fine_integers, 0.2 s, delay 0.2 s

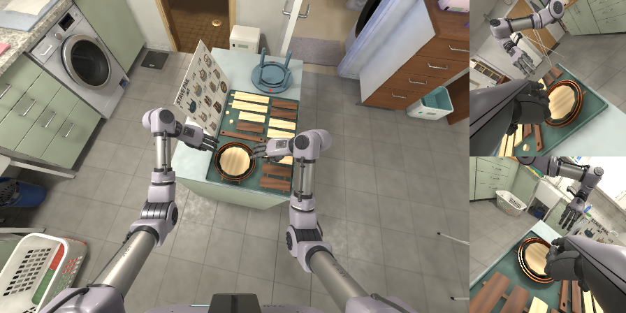R 469 -154 174, 1 3 -100, 20 98 3, 27, tips 32 83 87, 29 131 110, 5 120 123, -18 130 111, -27 36 54. L 531 156 168, 11 -12 -99, 21 97 -9, 26, tips 32 -83 87, 29 -131 110, 5 -116 124, -18 -123 115, -27 -36 55. Base. Head 0 69. Camera 216 0 856, 36 0 -93, 0 -100 0
46882,-15427,17384,3099,31229,527,2742,3248,8314,8724,2876,13096,10985,500,12016,12301,-1847,12991,11125,-2681,3604,5438,53078,15565,16799,3127,29961,-1634,2583,3218,-8301,8729,2879,-13125,10961,500,-11644,12393,-1778,-12317,11524,-2676,-3579,5465,0,0,0,15,12000

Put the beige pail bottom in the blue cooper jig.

47261,-15342,11167,3105,31286,591,2688,3241,8313,8783,2862,13025,10983,500,11986,12301,-1836,13001,11118,-2734,3595,5430,53612,15499,10633,3134,30295,-1709,2595,3215,-8293,8734,2931,-13212,10878,500,-11568,12332,-1758,-12315,11529,-2711,-3495,5534,13,0,0,22,12000
